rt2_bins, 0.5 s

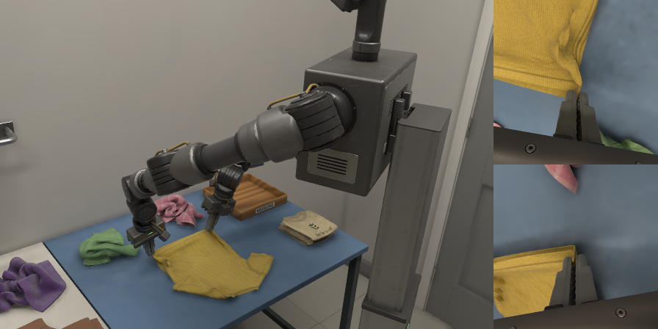R 528 -71 851, 26 21 -94, -33 -90 -29, 3. L 615 146 850, 12 -26 -96, 38 90 -20, 2. Base. Camera -244 1152 1755, 42 -81 -41, -88 -48 4

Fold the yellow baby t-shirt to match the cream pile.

0 142 120 114 133 119 128 253 141 123 114 116 125 128 254 128 128 128
